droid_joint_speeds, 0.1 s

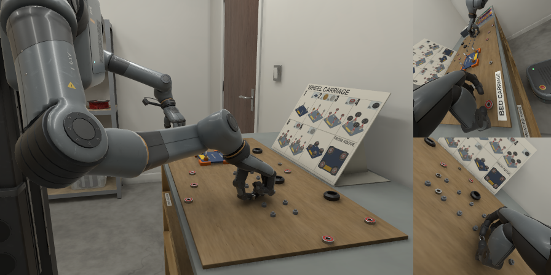R joints 8 44 -47 113 7 -58 52, 499 -153 910, 0 0 -100, 99 17 0, 2, tips 17 32 107, 25 57 108, 6 44 72, -13 40 64. L joints -32 76 5 108 110 -52 -74, 349 436 935, 0 0 -100, -47 88 0, 15, tips 17 -25 107, 26 -67 109, 6 -44 74, -13 -41 66. Torso joints 809. Base. Camera 243 -835 1243, 19 95 -23, 98 -19 0

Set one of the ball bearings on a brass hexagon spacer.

[0.01, 0.01, 0.00, 0.02, 0.01, -0.02, 0.00, 1.00, 0.000, 0.000, 0.000, 0.000, 0.000, 0.000, 0.000, 0.000, -0.009, 0.000, 0.000, -0.009, 0.00, 0.00, 0.00, 0.00, 0.00, 0.00, 0.00, 0.85, 0.000, 0.000, 0.000, 0.000, 0.000, 0.000, 0.000, 0.000, 0.000, 0.000, 0.000, 0.000, 0.000, 0.000, 0.000, 0.00]
